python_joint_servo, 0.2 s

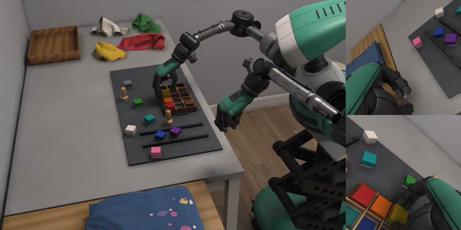R joints 144 76 -115 114 78 -63 40, 582 -307 864, 2 2 -100, 100 2 2, 27, tips 15 26 124, 23 69 125, 6 68 125, -10 42 56, -22 42 51. L joints 151 50 -100 130 89 -83 80, 463 94 942, -2 0 -100, -100 0 2, 15, tips 15 -32 125, 24 -62 126, 6 -62 125, -10 -40 66, -21 -39 59. Torso joints 92. Base. Camera 860 1093 1721, -17 -81 -56, -97 24 -4
right.servo_j([2.512, 1.334, -2.003, 1.990, 1.358, -1.100, 0.702])
right.gripper.move(0.027)
right.move_thumb(0.015, 0.026, 0.124)
right.move_index(0.023, 0.069, 0.125)
right.move_middle(0.006, 0.068, 0.125)
right.move_ring(-0.010, 0.042, 0.056)
right.move_little(-0.022, 0.042, 0.051)
left.servo_j([2.644, 0.867, -1.741, 2.268, 1.551, -1.454, 1.392])
left.gripper.move(0.015)
left.move_thumb(0.015, -0.032, 0.125)
left.move_index(0.024, -0.062, 0.126)
left.move_middle(0.006, -0.062, 0.125)
left.move_ring(-0.010, -0.040, 0.066)
left.move_little(-0.021, -0.039, 0.059)
torso.move(0.092)
base.move(0.000, 0.000, 0.000)

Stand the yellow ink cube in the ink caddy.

right.servo_j([2.494, 1.340, -2.009, 2.000, 1.336, -1.082, 0.715])
right.gripper.move(0.012)
right.move_thumb(0.014, 0.036, 0.122)
right.move_index(0.023, 0.065, 0.124)
right.move_middle(0.006, 0.063, 0.123)
right.move_ring(-0.010, 0.043, 0.056)
right.move_little(-0.021, 0.042, 0.051)
left.gripper.move(0.016)
left.move_thumb(0.015, -0.032, 0.124)
left.move_ring(-0.010, -0.040, 0.065)
